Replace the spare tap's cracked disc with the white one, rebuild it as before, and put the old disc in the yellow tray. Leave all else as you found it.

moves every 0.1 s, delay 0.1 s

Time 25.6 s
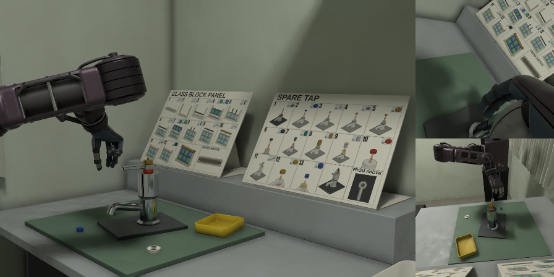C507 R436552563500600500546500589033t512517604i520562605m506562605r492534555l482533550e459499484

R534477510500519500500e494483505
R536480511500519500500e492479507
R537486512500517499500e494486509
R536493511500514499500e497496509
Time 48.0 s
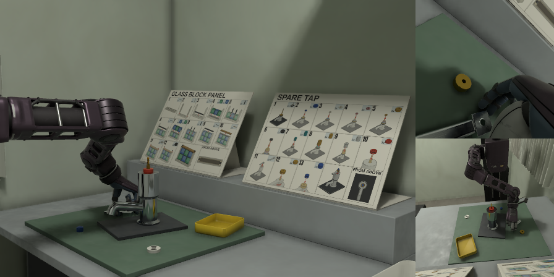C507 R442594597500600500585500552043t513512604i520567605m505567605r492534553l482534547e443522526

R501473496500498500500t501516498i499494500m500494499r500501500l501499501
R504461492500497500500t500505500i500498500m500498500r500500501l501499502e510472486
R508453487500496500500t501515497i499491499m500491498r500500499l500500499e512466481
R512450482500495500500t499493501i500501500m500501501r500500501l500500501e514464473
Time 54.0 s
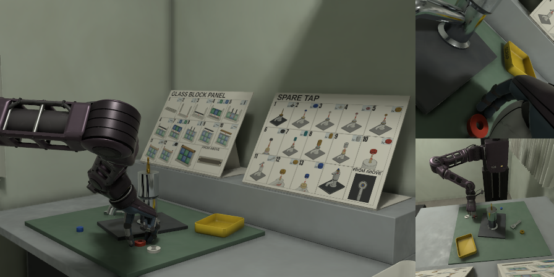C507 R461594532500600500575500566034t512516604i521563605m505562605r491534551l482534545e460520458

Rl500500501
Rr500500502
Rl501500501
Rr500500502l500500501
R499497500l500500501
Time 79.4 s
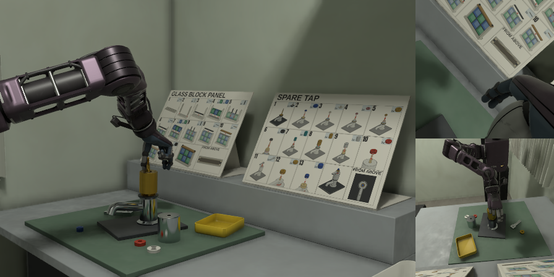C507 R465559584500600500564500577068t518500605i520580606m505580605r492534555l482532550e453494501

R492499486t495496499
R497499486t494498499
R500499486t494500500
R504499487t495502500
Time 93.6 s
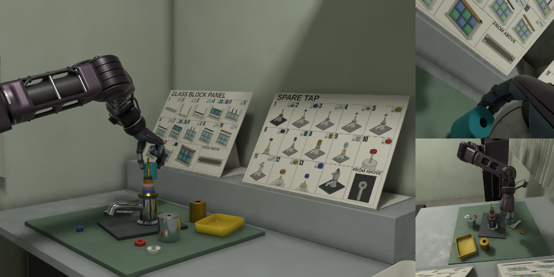C507 R460562599500600499585501552034t513515605i520562605m505561605r491536547l481535543e444498520

R498547518
R498543512
R498536507
R499525502
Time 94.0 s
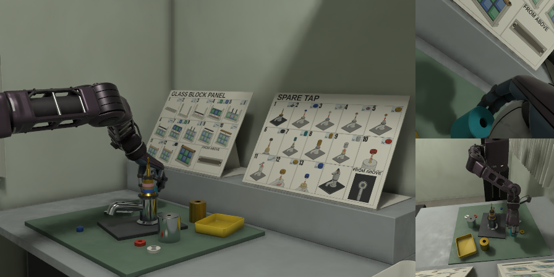C507 R459581606499600500585501552034t513515605i520562605m505561605r491536547l481535543e440513528

R500515500t500511498i499494499m500494498
R500507499t500504500i500498500m500498500
R499503500t500499500i500501500m500501500
Rt500497500i500503500m500503500e501506498
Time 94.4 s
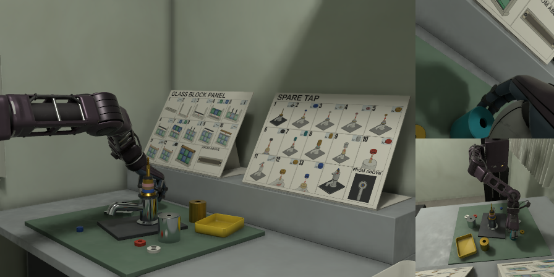C507 R459587606500600500585500552036t513514605i520562605m505561606r491536547l481535543e439519530

Rt500496500i500505500m500505500
Rt500494500i500507500m500508500r500499504l501498502
Rt500497500i500505500m500506500r500499503l500499502
Rr500498506l501498505
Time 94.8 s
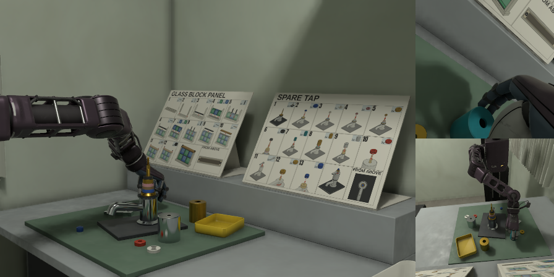C507 R459587606500600500585500552047t513509605i520568606m505568606r491535549l482534544e440520529

Rr500500503l500499503
Rr500500503
Rr500500502l500500501
Rl501500501
Rr500500502l501500501
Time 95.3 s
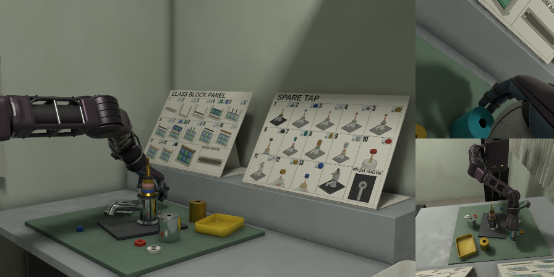C507 R459587606500600500585500552049t513509605i520570605m505570605r492534554l482533548e440520529

Rl500500501
Rr500500501l500500502
R499495500r500499501
R499485500
R498478499
R498476499
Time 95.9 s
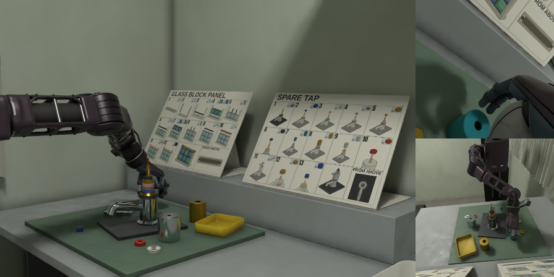C507 R459583606500600500585500552049t513509605i520570605m505570605r492534556l482533550e440519529

R499481500
R499490500
hold
hold
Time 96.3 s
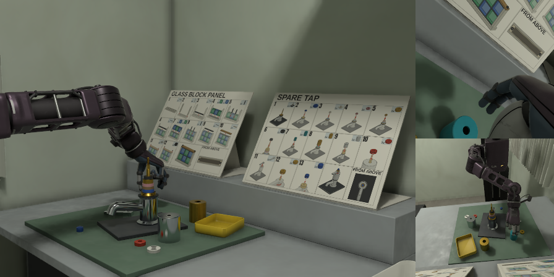C507 R459577606500600500585500552049t513509605i520570605m505570605r492534556l482533550e441514528

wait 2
Ri499501500m500499500
Rt499497501i498505501m500492498
Rt500490500i496512500m499478486
Rt500484499i495516499m500471469
Rt500485498i494514498m501478464
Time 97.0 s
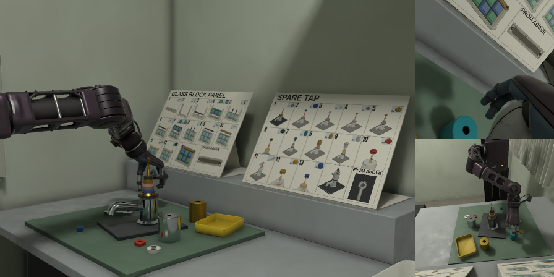C507 R459577606500600500585500552051t513503605i518578606m504553597r492534556l482533550e441514528

Rt500490498m501489476
Ri498502499
Rm500499494
hold
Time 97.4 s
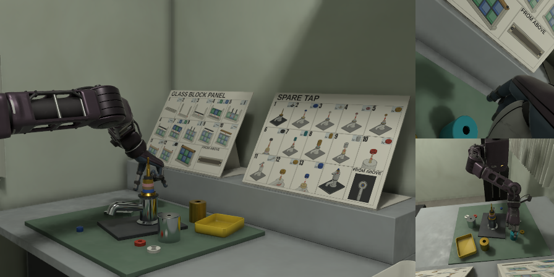C507 R459577606500600500585500552060t513490603i513587604m505537567r492534556l482533550e441514528

R499499500t500504501i500497501
R499490498501498500500t500510499i500490497
R499479495503495502500t500514494i500488492e510484486
R500470486505490504500t500514488i500489487e519476472
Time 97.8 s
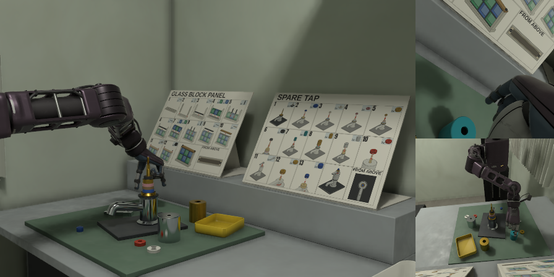C507 R459575606499600501584500554049t513497604i513579605m505537563r492534556l482533550e442514527

R501465477507486505500t500511488i500491489e526476458
R502464470508484507500t501511492i501490494
R502466466508483508500t500503499i500499500
R502469464508483508500t500504499i501495498m500500498r500500499l500500499
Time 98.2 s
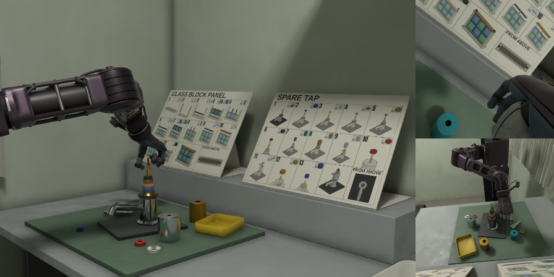C507 R460561596490599510572500569027t513512591i513566592m505537563r492534556l482533550e451504512

R501472462507484508500i500499499m500499500r500500499l501500500
R501475460506484509500t500504498i501494498m500500499l500500499
R501480460506484509500t501507498i501493498m500500497r500500498l500500498
R501489466504489507500t500500499i500498501m500500501r500500501l500500501
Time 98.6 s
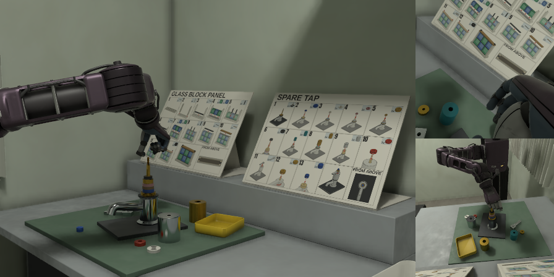C507 R460550580476596516554500584022t513516591i514562591m505537562r492534555l482533549e459503489

R500498474t500499500i500499501m500500501r500500501l500500501
R499502486500498501500t500499500i499503501m500500502
Rt500500501
hold
